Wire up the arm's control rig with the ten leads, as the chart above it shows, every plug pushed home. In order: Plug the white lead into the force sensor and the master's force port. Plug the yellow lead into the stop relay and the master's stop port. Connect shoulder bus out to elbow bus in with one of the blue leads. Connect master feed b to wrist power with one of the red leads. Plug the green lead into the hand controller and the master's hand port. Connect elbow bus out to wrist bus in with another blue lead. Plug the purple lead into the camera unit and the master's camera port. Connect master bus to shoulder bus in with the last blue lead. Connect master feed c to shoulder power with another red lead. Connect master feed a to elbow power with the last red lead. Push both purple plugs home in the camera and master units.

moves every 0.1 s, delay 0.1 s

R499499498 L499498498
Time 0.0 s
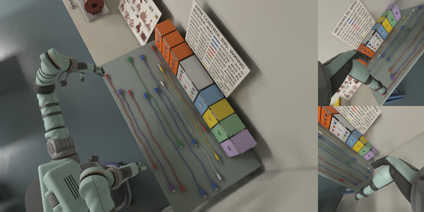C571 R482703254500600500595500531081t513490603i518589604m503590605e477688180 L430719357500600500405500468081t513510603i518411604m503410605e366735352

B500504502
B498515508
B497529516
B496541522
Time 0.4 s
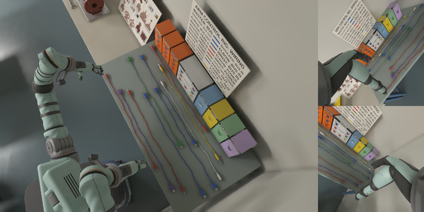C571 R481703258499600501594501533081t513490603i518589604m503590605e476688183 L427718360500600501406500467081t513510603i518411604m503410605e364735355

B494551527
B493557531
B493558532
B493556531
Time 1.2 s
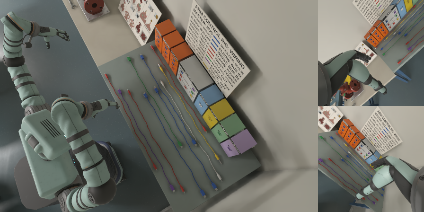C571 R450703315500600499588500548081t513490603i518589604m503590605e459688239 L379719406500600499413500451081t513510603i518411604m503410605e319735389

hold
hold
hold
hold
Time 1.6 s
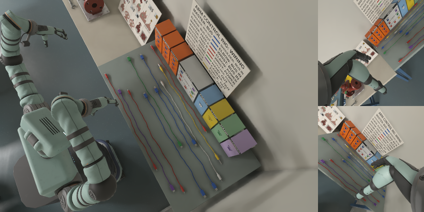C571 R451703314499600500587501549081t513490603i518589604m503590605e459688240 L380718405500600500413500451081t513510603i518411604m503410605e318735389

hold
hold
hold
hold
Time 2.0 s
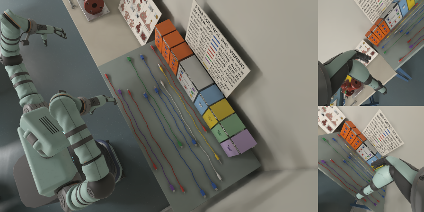C571 R450703315500600500587500549081t513490603i518589604m503590605e459688240 L379719407500600500413500451081t513510603i518411604m503410605e318735389

hold
hold
R498496499 L498496499
R497491498e493489496 L497491498e498493499
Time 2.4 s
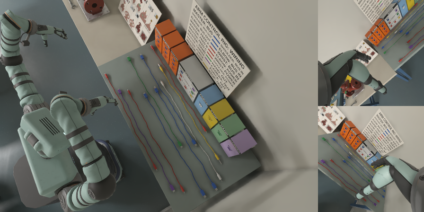C571 R450703315500600500587500549081t513490603i518589604m503590605e458687240 L379719406500600500413500451081t513510603i518411604m503410605e318735389

R497485497e490480492 L498485497e495486497
R497480496501500499500e490476492 L497480496501500499500e493479496
R498477496e490475494 L497476496e494476496
R499474498e488473495 L498473498e496473497
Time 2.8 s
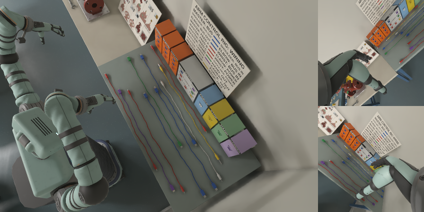C571 R449696314501600500587499549081t513490603i518589604m503590605e454680237 L378712406501600500413501451081t513510603i518411604m503410605e316729388

R500474499e488473496 L500473499e496472497
R500476499e490475497 L500475499e496473496
R500478499e492477498 L500477498e495475496
R500479498e493478498 L500478498e495476497
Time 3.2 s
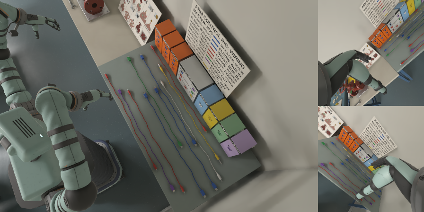C571 R449684314500600500587500549081t513490603i518589604m503590605e448665235 L378700406501600500413501451081t513510603i518411604m503410605e314714386

R500480498e494478498 L499479498e495477497
R500479498e494478498 L499479498e495477497
R500478499e494478499 L500478498e495475496
R500478499e494478499 L500478499e496475496
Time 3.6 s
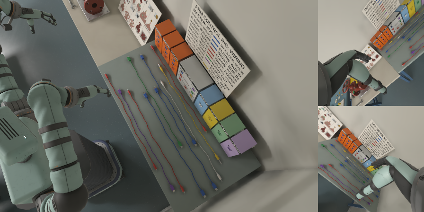C571 R449675314500600500587500549081t513490603i518589604m503590605e445655233 L378691406501600500413501451081t513510603i518411604m503410605e312703385

R501478498e493478499 L500478499e496476497
R501480498e495479499 L500479498e496477497
R500481499e495480500 L500480498e496477497
R500480499e494480500 L500479498e497477497
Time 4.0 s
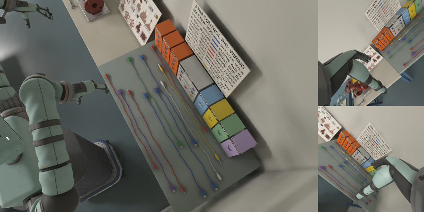C571 R449666314500600500587500549081t513490603i518589604m503590605e442646233 L378682406501600500413501451081t513510603i518411604m503410605e310692383

R500481498e495480500 L500480499e498478498
R500480498e495480500 L500479499500500500500e497477498
R501480499e495480500 L500480498e497477498
R501480499500500500500e496480500 L501480498e497478498
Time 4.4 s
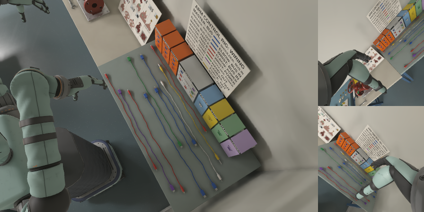C571 R449658315500600500587499549081t513490603i518589604m503590605e440637232 L378674406500600500413500451081t513510603i518411604m503410605e309682382

R501481498e496479500 L501480498e497478498
R501483498e497479499 L500482499e497479498
R500487499e498482499 L500486499500500500500e496483499
R500492499e499489500 L500491498e498490500
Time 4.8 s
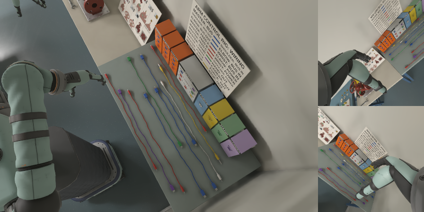C571 R450651315500600500587500549081t513490603i518589604m503590605e439630232 L379667406500600500413500451081t513510603i518411604m503410605e308675382

R501496499500500501500e499496501 L500496499e500498501
hold
R500498498
hold
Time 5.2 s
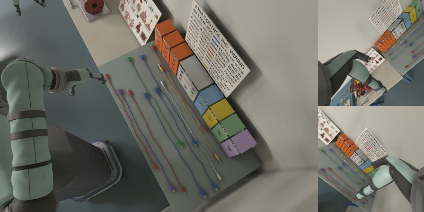C571 R450650315499600500587501548081t513490603i518589604m503590605e438627232 L379666406500600500413500451081t513510603i518411604m503410605e307673382

L499497497
hold
L499501499501501501500
R499498498 L499508504503503503500
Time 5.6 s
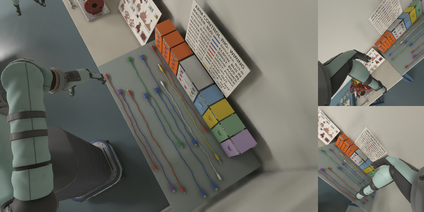C571 R450650315499600500587501548081t513490603i518589604m503590605e438627231 L379667406500600500412500452081t513510603i518411604m503410605e307673382

L499517509506506505500
L499526513508510508500e500514505
L500535515510513510500e500519506
L504543515512518512500e501523507
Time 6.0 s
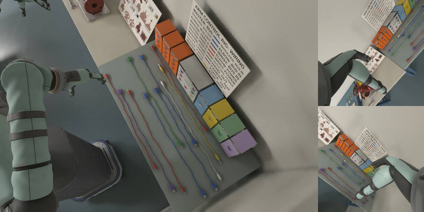C571 R450650315499600500587501548081t513490603i518589604m503590605e438627231 L379676412491599510408495462081t513510603i518411604m503410605e307676383

L508551514514523515500e503527508
L513556510515529516500e507529509
L521561504516534517500e512533510
Re499500501 L529567498517538517500e517538510
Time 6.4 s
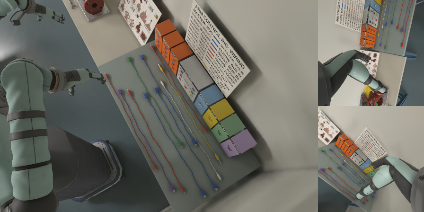C571 R450650315499600500587501548081t513490603i518589604m503590605e438627231 L383701419478590537403477496081t513510603i518411604m503410605e308688386

L536576494517535515500e523550509
L541581489516523510500e529564505
L542576484514508501500e530571497
L540565478511497493500e528570488
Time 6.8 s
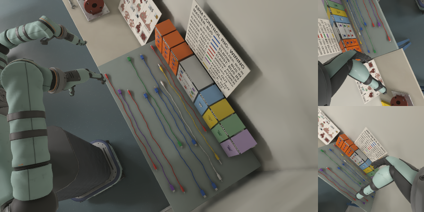C571 R450650315499600500587501548081t513490603i518589604m503590605e438627231 L402739417483572567414455526081t513510603i518411604m503410605e322716389

L538552471508492488500e527566480
L537541464507492485500e526561473
L535529459506492484500e525554469
L533518457505493483500e524546468
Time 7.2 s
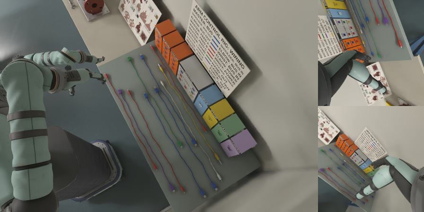C571 R450650315499600500587501548081t513490603i518589604m503590605e438627231 L417757405487567573406468513081t513510603i518411604m503410605e331737383

L530510458504494483500e521538468
L525503462503495484500e518530471
L519498468502496486500e515522475
L513496475501497489500e511516480
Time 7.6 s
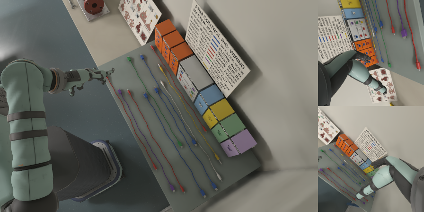C571 R450650315499600500587501548081t513490603i518589604m503590605e438627232 L430761388497565576401491504081t513510603i518411604m503410605e342754369

L509495482501498493500
L504497490501499496500
hold
hold
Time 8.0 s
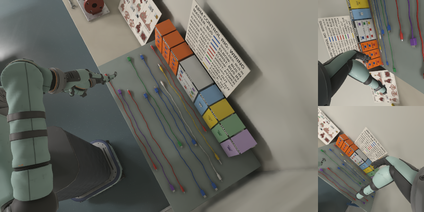C571 R450650315499600500587501548081t513490603i518589604m503590605e438627232 L434760382501564577400500501081t513510603i518411604m503410605e345759363

hold
hold
L499497499
hold
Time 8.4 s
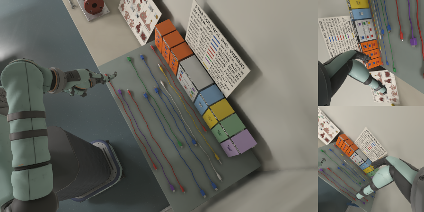C571 R450650315499600500587501548081t513490603i518589604m503590605e438627232 L434760382501564577400500501081t513510603i518411604m503410605e345759363

L499497498
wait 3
Lm500503500
Li498500500m500520498
Li496500500m500543483
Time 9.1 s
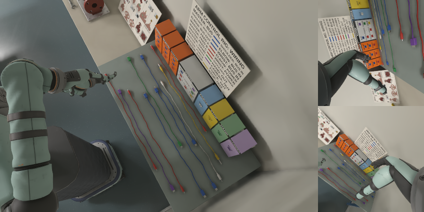C571 R450650315499600500587501548081t513490603i518589604m503590605e438627232 L434759382501564577400500501081t513510603i518411604m503411605e345759363

Li496500500m501548463
Li497500500m502531463
Lm502512476
hold
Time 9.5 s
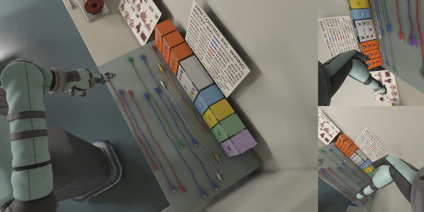C571 R450650315499600500587501548081t513490603i518589604m503590605e438627232 L434759382501564577400500501061t513510603i514411604m505462570e345759363

Lm500501495
hold
R499500500
R498504503502499502500
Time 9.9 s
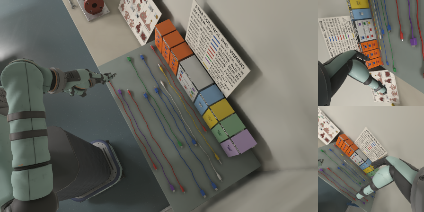C571 R450650315499600500587501548081t513490603i518589604m503590605e438627232 L434759382501564577400500501061t513511603i513411604m505463563e345759363

R497511509503497505500
R496518515505495509500e514511506
R492525521508494513500e518515507
R487530526511494518500e523521508
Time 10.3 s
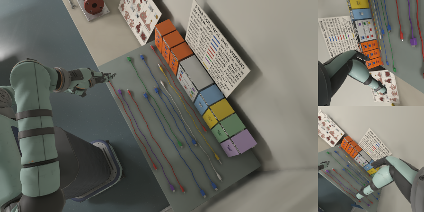C571 R449655320492600504585505552081t513490603i518589604m503590605e442630233 L434759382501564577400500501061t513511603i513411604m505463563e345759363

R482532528513494524500e527526508
R476531529516496530500e530532508
R471527529518498536500e533539507
R468520527519500543500e534545506
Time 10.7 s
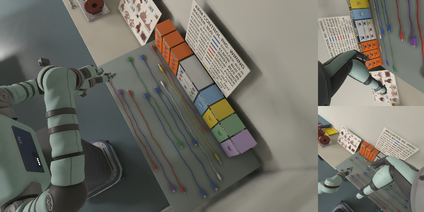C571 R440669333458589520576522561081t513490603i518589604m503590605e452640237 L434759382501564577400500501061t513511603i513411604m505463563e345759363

R468509524520503551500e534552503
R475496519520507558500e532559501
R489485513518511564500e529565497
R507477506516513570500e525570493
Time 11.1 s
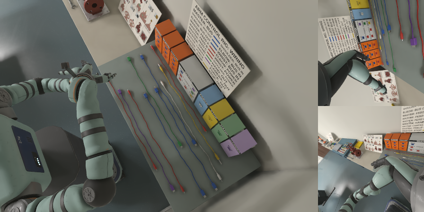C571 R425672345414530541551552569081t513490603i518589604m503590605e466661239 L434759382501564577400500501061t513511603i513411604m505463563e345759363

R530474499514515574500e519573489
R554480491513517577500
R574492482512518579500
R588512472511519579500
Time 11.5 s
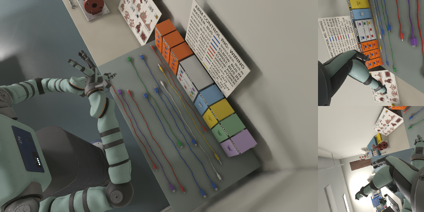C571 R438660347448435555499566576081t513490603i518589604m503590605e474690234 L434759382501564577400500501061t513511603i513411604m505463563e345759363

R595534462511520578500e491575476
R595556452512522576500e484573474
R585574443512523571500e478567472
R570586436512525566500e473560472
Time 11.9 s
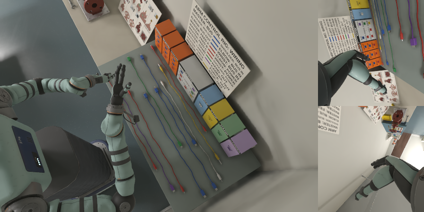C571 R482673331555428543465527590081t513490603i518589604m503590605e472721223 L434759382501564577400500501061t513511603i513411604m505463563e345759363

R552592432511527560500e469553473
R534593430510527554500e467546473
R518588430508527547500e467538474
R505580433506526540500e467532477
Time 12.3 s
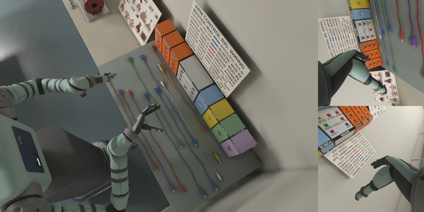C571 R508715302600500506494491599081t513490603i518589604m503590605e459743209 L434759382501564577400500501061t513511603i513411604m505463563e345759363

R495569439504525534500e469526480
R489556446502522528500e473521484
R487544454501519522500e476516487
R487534463500515517500e481512490
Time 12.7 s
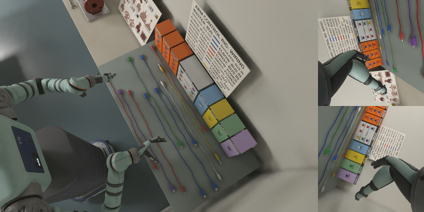C571 R507750271580553472537493593081t513490603i518589604m503590605e444756197 L434759382501564577400500501061t513511603i513411604m505463563e345759363

R489523473500511512500e486508493
R492513483500507507500e492505497
R496504492499504503500e497502500
hold
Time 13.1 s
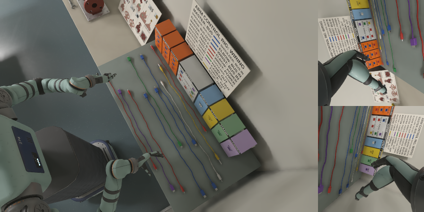C571 R503759261567564462550499587081t513490603i518589604m503590605e440759194 L434759382501564577400500501061t513511603i513411604m505463563e345759363

R499499500
hold
hold
hold
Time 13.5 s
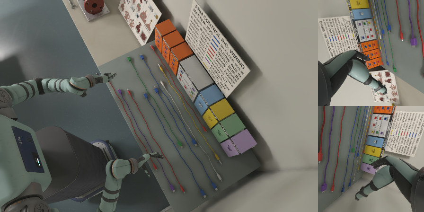C571 R502760261566564461551500586081t513490603i518589604m503590605e439759195 L434759382501564577400500501061t513511603i513411604m505463563e345759363

hold
R498497499
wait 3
Rm500498500
Ri498500500m500483498
Ri496500500m500460486
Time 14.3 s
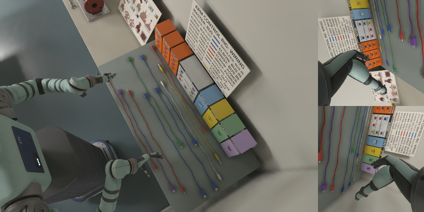C571 R502759260566564461551500586081t513490603i518589604m503589605e439759195 L434759382501564577400500501061t513511603i513411604m505463563e345759363

Ri496500500m501452466
Ri497500500m502465461
Rm502485471
hold
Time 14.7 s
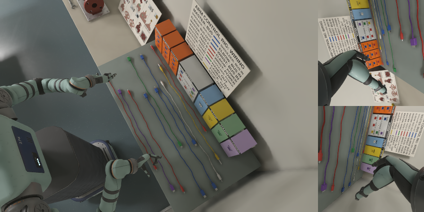C571 R502759260566564461551500586062t513490603i514589604m504540576e439759195 L434759382501564577400500501061t513511603i513411604m505463563e345759363

Rm500499495
hold
B504499500
B513496500
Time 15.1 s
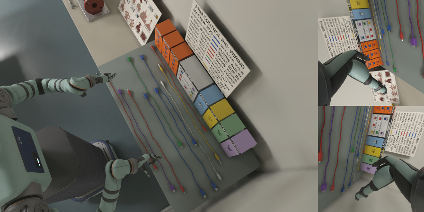C571 R502759260566564461551500586061t513489603i513589604m505537563e439759195 L434759382501564577400500501061t513511603i513411604m505463563e345759363

B524492500
B534489499
B543486499
B551484499
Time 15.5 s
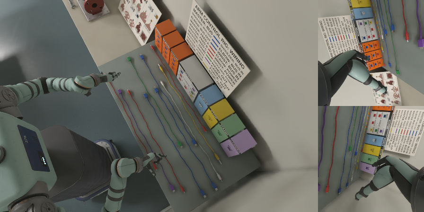C571 R514759263566564461551500586061t513489603i513589604m505537562e455759198 L445759384501564577400501501061t513511603i513411604m505463563e361759366

B557482499
B560481499
B561480499
B560480499
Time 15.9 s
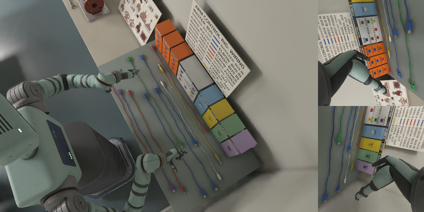C571 R537759267566564460551500586061t513489603i513589604m505537562e474759202 L469759389501564577400500501061t513511603i513411604m505463563e381759370

B557482499
B551484499
B543486499
B534489500
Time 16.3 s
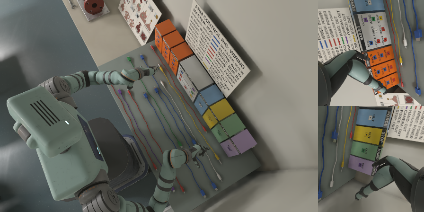C571 R564760272565564460552500586061t513489603i513589604m505537562e499759206 L496759393501564577400500502061t513511603i513411604m505463563e406759375

B523493500
R496496500 B511496500
hold
hold
